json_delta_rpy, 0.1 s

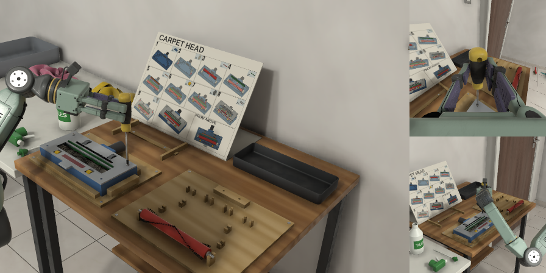R 679 146 207, 56 -80 -20, -82 -57 0, 33. Base. Camera 20 -667 706, 68 55 -48, 65 -76 4

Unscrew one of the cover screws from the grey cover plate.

{"arm": {"position": {"x": 0.1, "y": 0.1, "z": 0.4}, "rotation": {"roll": 2.2, "pitch": 1.6, "yaw": 0.1}, "grip": 0.23}}
